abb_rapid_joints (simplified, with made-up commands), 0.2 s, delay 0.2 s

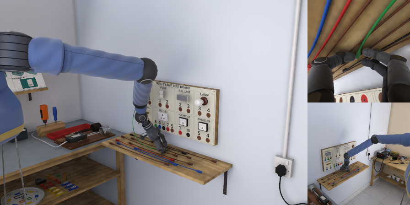R joints 78 38 -113 68 -56 -31 108, 936 -528 830, 31 -44 -84, 94 28 19, 15, tips 0 -20 158, 15 18 160, -15 18 160. Torso joints 887. Base. Camera -832 -1059 1577, 92 31 -24, 32 -95 -1
MoveAbsJ [77.6,38.5,-113.4,67.6,-55.7,-30.5,107.8], v10, fine, tool0;
g_MoveTo 15.2;
Set_thumb [0.0,-19.7,158.3];
Set_index [15.2,18.2,159.9];
Set_middle [-15.2,17.8,159.9];
Set_torso [886.5];
Set_base [0.0,0.0,0.0];

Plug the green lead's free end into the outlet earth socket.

MoveAbsJ [77.5,38.4,-113.5,67.5,-55.6,-30.5,107.7], v10, fine, tool0;
g_MoveTo 4.0;
Set_thumb [0.0,-13.7,158.3];
Set_index [15.2,12.5,159.8];
Set_middle [-15.2,11.1,160.0];
